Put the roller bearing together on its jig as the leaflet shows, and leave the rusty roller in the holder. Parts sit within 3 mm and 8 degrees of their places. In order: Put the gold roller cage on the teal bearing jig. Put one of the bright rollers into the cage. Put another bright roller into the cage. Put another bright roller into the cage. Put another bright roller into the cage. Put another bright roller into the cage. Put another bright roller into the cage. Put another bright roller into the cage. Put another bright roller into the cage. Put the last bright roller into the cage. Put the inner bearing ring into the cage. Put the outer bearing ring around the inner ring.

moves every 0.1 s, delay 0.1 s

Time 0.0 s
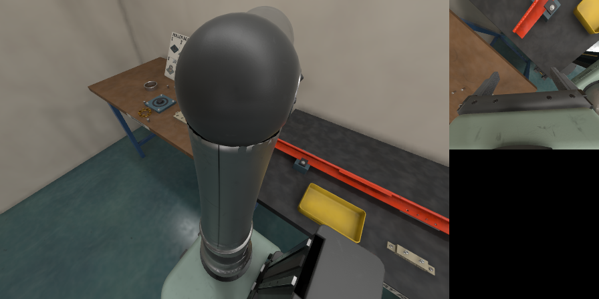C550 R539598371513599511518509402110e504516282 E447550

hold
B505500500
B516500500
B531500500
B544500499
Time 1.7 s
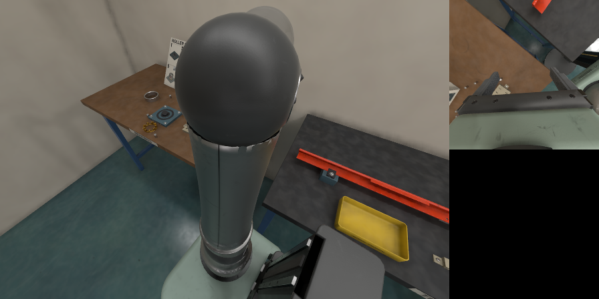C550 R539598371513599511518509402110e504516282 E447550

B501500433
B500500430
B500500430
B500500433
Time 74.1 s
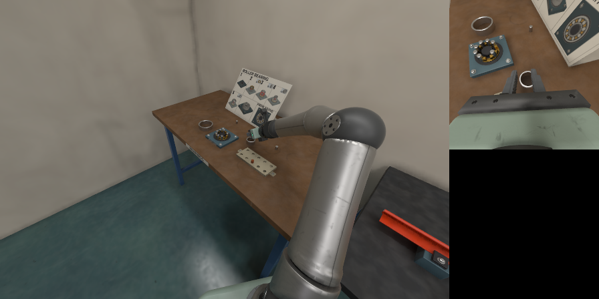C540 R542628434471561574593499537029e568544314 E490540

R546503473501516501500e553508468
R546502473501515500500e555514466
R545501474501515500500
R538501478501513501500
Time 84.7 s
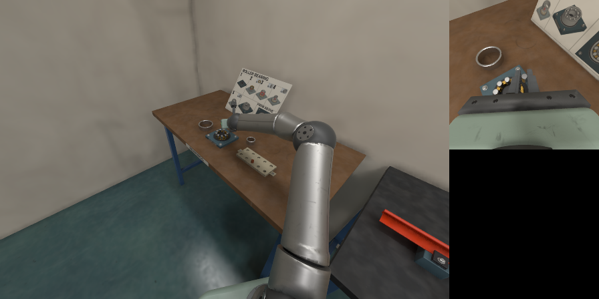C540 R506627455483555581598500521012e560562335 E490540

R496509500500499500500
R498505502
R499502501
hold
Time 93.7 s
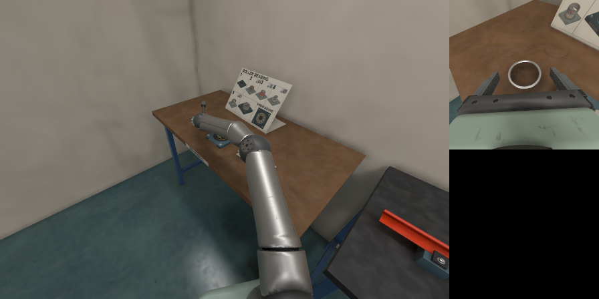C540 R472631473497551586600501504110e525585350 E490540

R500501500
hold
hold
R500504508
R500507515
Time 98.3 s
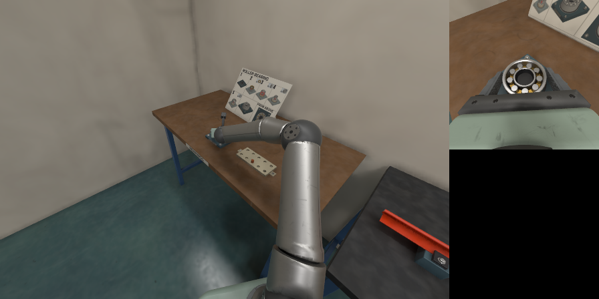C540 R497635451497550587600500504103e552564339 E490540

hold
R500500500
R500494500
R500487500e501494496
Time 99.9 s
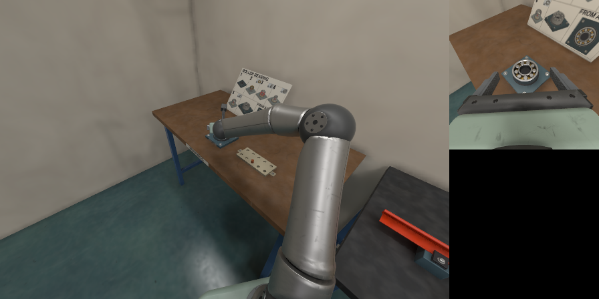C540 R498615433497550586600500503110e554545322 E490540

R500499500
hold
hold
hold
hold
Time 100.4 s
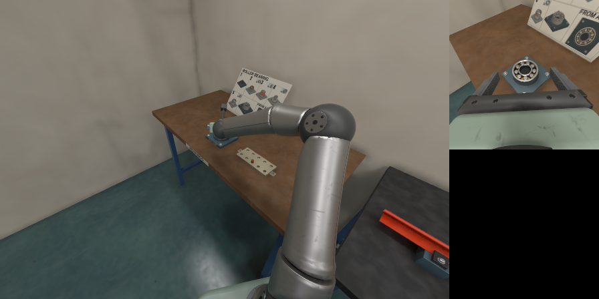C540 R498615433497550586600500503110e554545322 E490540

hold
hold
hold
hold
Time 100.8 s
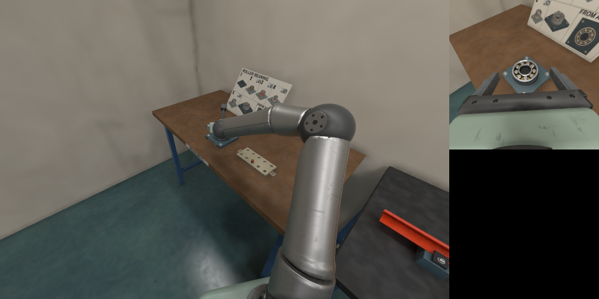C540 R498615433497550586600500503110e554545322 E490540

hold
hold
hold
hold
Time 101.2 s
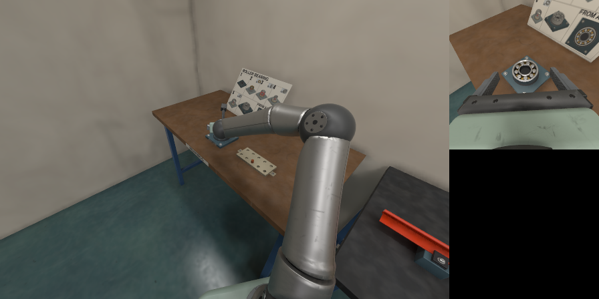C540 R498615433497550586600500503110e554545322 E490540

done
